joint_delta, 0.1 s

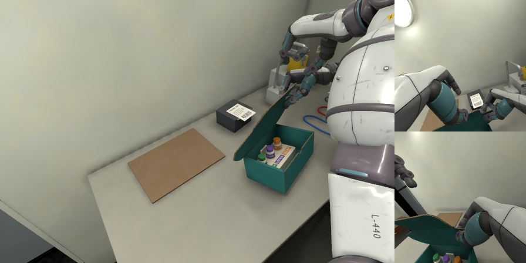R joints 76 16 -15 63 73 -70 13, 944 -94 1042, -15 81 -57, 98 21 4, 0, tips 20 50 153, 25 67 154, 9 55 78. L joints 94 11 -45 88 19 -95 60, 899 -43 1211, 28 -14 -95, -94 -24 -24, 27, tips 21 -25 153, 22 -91 155, 9 -54 92. Torso joints 469. Base. Camera 581 455 1471, 66 -35 -67, -54 -84 -8

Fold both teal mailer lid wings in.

R471507514538512508484500t499513495i502486495m500500500 L500499499499499501500500t500500500i500501500m500500500 B500500500
